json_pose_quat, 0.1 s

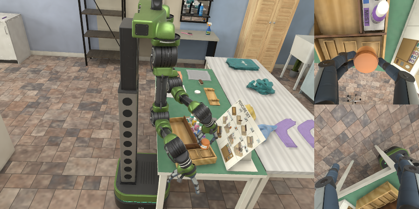R 208 -621 935, 0 0 -100, -88 47 0, 126, tips 0 -75 146, 12 74 147, -12 74 147. L 373 -322 949, -1 1 -100, 100 7 -1, 48, tips 0 32 145, 12 -32 146, -12 -33 147. Base. Camera 10 -1308 1866, 4 83 -56, 100 -1 7
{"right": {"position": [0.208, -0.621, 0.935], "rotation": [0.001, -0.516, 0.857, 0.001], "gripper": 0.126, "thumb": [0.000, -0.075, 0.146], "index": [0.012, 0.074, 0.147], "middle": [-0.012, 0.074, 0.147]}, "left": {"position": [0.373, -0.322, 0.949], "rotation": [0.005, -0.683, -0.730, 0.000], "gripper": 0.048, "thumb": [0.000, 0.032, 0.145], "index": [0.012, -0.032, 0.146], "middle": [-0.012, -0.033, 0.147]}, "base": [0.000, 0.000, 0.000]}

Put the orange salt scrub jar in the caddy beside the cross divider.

{"left": {"position": [0.387, -0.326, 0.919], "rotation": [0.002, -0.687, -0.727, 0.002], "gripper": 0.033, "thumb": [0.000, 0.020, 0.142], "index": [0.012, -0.021, 0.144], "middle": [-0.012, -0.022, 0.145]}}
